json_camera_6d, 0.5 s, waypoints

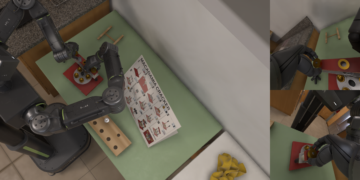R -227 -110 1493, -5 32 94, -98 18 -11, 32, tips 13 16 104, 20 62 106, 5 61 105, -8 34 55, -18 33 50. L -332 -204 1521, -4 32 95, -13 94 -33, 31, tips 12 -18 104, 20 -61 105, 5 -62 105, -8 -34 55, -18 -33 50. Base. Camera 1550, 4 -33 -94
{"right": {"position": [-0.227, -0.110, 1.493], "rotation": [0.206, 0.929, -0.307, -0.977, 0.179, -0.113], "gripper": 0.032, "thumb": [0.013, 0.016, 0.104], "index": [0.020, 0.062, 0.106], "middle": [0.005, 0.061, 0.105], "ring": [-0.008, 0.034, 0.055], "little": [-0.018, 0.033, 0.050]}, "left": {"position": [-0.332, -0.204, 1.521], "rotation": [0.990, 0.140, -0.004, -0.134, 0.936, -0.325], "gripper": 0.031, "thumb": [0.012, -0.018, 0.104], "index": [0.020, -0.061, 0.105], "middle": [0.005, -0.062, 0.105], "ring": [-0.008, -0.034, 0.055], "little": [-0.018, -0.033, 0.050]}, "base": [0.000, 0.000, 0.000]}

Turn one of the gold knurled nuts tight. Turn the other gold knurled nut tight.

{"right": {"position": [-0.227, -0.110, 1.494], "rotation": [0.002, 0.946, -0.323, -0.999, -0.013, -0.044], "gripper": 0.023, "thumb": [0.013, 0.018, 0.104], "index": [0.020, 0.054, 0.105], "middle": [0.005, 0.052, 0.106], "ring": [-0.008, 0.034, 0.055], "little": [-0.017, 0.033, 0.050]}, "left": {"position": [-0.332, -0.204, 1.521], "rotation": [0.941, 0.331, -0.070, -0.335, 0.887, -0.319], "gripper": 0.023, "thumb": [0.012, -0.020, 0.104], "index": [0.019, -0.058, 0.105], "middle": [0.005, -0.055, 0.105], "ring": [-0.008, -0.034, 0.055], "little": [-0.018, -0.033, 0.050]}, "base": [0.000, 0.000, 0.000]}
